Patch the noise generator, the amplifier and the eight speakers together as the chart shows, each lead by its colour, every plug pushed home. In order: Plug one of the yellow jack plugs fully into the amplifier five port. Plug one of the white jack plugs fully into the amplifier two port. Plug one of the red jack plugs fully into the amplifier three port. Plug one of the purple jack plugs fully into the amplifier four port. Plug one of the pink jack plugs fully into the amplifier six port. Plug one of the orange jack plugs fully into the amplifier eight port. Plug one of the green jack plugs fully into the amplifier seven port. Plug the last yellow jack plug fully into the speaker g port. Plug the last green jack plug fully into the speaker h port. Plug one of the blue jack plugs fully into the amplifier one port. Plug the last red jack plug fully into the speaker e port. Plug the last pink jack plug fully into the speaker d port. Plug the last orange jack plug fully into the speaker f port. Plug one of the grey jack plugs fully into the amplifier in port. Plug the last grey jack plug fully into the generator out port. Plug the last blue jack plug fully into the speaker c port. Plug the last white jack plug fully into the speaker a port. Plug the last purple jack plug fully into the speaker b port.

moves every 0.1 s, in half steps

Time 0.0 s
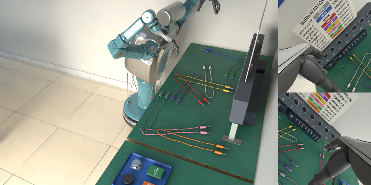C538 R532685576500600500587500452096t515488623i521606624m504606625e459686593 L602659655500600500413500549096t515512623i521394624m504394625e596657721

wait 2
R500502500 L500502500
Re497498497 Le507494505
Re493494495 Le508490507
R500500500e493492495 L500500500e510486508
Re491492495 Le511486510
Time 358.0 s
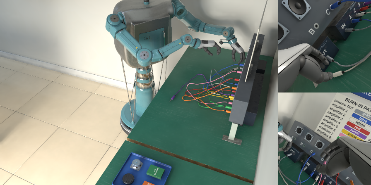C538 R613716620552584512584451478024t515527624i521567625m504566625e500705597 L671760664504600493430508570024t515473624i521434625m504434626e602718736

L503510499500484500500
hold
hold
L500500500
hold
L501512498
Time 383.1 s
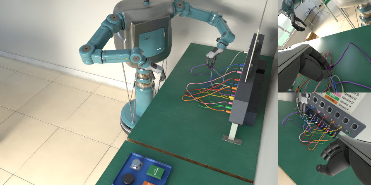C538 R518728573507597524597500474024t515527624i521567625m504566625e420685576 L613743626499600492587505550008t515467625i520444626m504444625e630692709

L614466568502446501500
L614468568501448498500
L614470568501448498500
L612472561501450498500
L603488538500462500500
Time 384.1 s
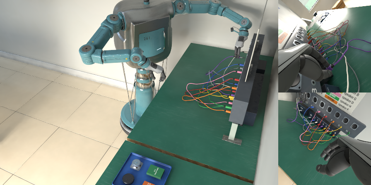C538 R518728573507597524597500474024t515527624i521567625m504566625e420685576 L660737644503600493544505590008t515467625i520444626m504444625e630679723

hold
hold
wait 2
L500500500
hold
Le497514501
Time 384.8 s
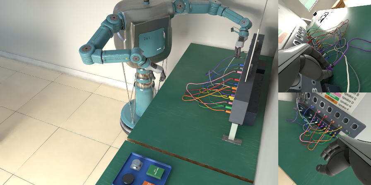C538 R518728573507597524597500474024t515527624i521567625m504566625e420685576 L661737644504600493544505590008t515467625i520444626m504444625e630679722

Le496526500
Le494532500
Le492534499
Le491538497
Le489542494
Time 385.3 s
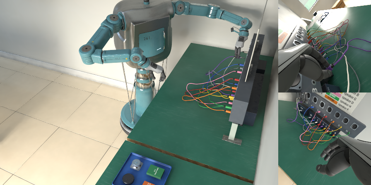C538 R518728573507597524597500474024t515527624i521567625m504566625e420685576 L660737644504600493544505590008t515467625i520444626m504444625e628687722

Le489546490
Le490542488
hold
hold
hold
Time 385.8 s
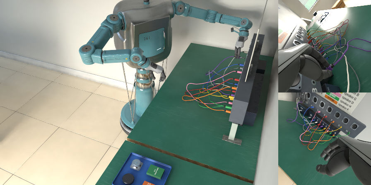C538 R518728573507597524597500474024t515527624i521567625m504566625e420685576 L661737644504600493544505590008t515467624i520444626m504444625e626695720

L504498495500498500500
L510498489
L512498490502498501500t502481494i500514494m500505498
L512500492
L513500494
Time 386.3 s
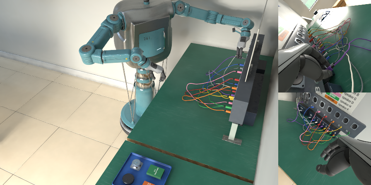C538 R518728573507597524597500474024t515527624i521567625m504566625e420685576 L663737642503600494543504590008t515467625i521445625m503444625e627696717

L513500494
hold
hold
hold
L508500496t502478492i499514494m501506498
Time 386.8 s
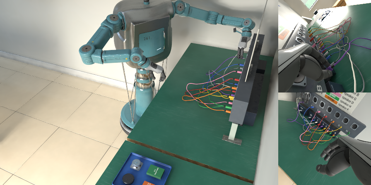C538 R518728573507597524597500474024t515527624i521567625m504566625e420685576 L665737641503600494543504590008t515467625i521445625m503444625e627696715

L514500492t503477491i499515493
L512500490506500496500m501506497
L510500491514500492500
L505500491524500488500
L503502491532500484500
